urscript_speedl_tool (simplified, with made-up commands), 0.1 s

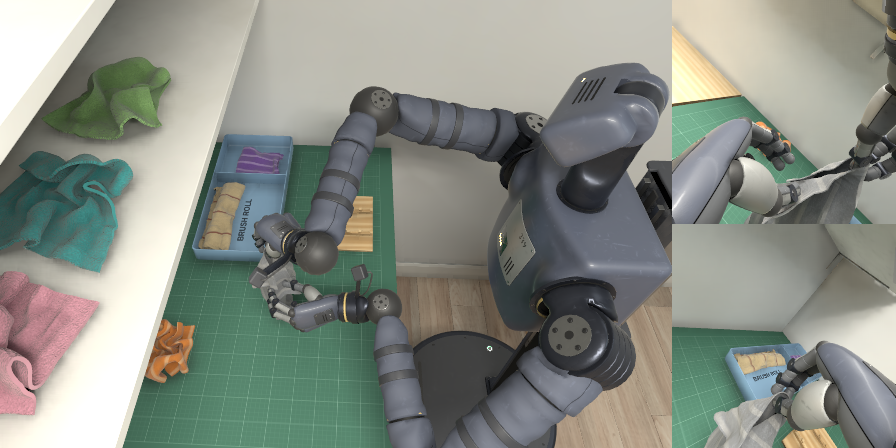R -142 804 582, -21 95 23, -55 -31 77, 0, tips 15 43 123, 23 55 125, 6 54 124, -10 43 56, -22 42 51. L -115 868 524, -69 26 68, 70 0 71, 21, tips 15 -29 125, 23 -65 125, 6 -65 126, -10 -41 66, -21 -39 60. Base. Camera 1840, 0 78 63, 100 0 0

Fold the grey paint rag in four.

right: speedl(in_tool([0.000, 0.000, 0.000, 0.00, 0.00, 0.00]), a=5)
right: rq_move(255)
right: set_thumb([0.000, 0.000, 0.000])
right: set_index([0.000, 0.000, 0.000])
right: set_middle([0.000, 0.000, 0.000])
right: set_ring([0.000, 0.000, 0.000])
right: set_little([0.000, 0.000, 0.000])
left: speedl(in_tool([-0.001, 0.001, 0.040, 0.00, 0.00, 0.00]), a=5)
left: rq_move(200)
left: set_thumb([0.000, 0.000, 0.000])
left: set_index([0.000, 0.000, 0.000])
left: set_middle([0.000, 0.000, 0.000])
left: set_ring([0.000, 0.000, 0.000])
left: set_little([0.000, 0.000, 0.000])
set_base([0.000, 0.000, 0.00])
